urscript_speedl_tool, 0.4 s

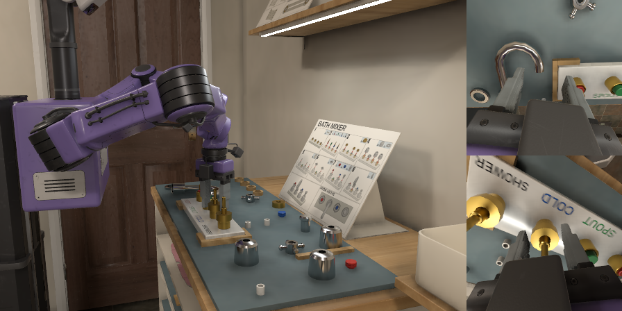R -52 323 1079, 0 100 0, -82 0 57, 50. L -64 271 1330, 0 100 0, 7 0 -100, 60. Base. Camera 395, 0 17 98, 100 1 0

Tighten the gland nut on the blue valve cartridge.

speedl(in_tool([-0.001, 0.001, 0.000, 0.00, 0.00, -0.10]), a=5) # right
rq_move(252) # right
speedl(in_tool([0.000, 0.000, 0.000, 0.00, 0.00, 0.00]), a=5) # left
rq_move(93) # left
set_base([0.000, 0.000, 0.000])
